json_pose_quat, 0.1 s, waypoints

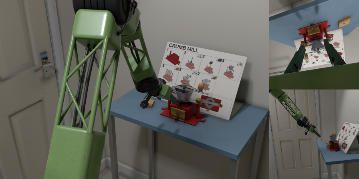R 925 20 153, 69 -15 -71, 22 97 1, 60. Base. Camera -266 -352 832, 82 36 -45, 39 -92 -3
{"arm": {"position": [0.925, 0.020, 0.153], "rotation": [0.379, 0.105, 0.918, -0.040], "gripper": 0.060}, "base": [0.000, 0.000, 0.000]}

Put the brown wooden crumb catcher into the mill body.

{"done": true}
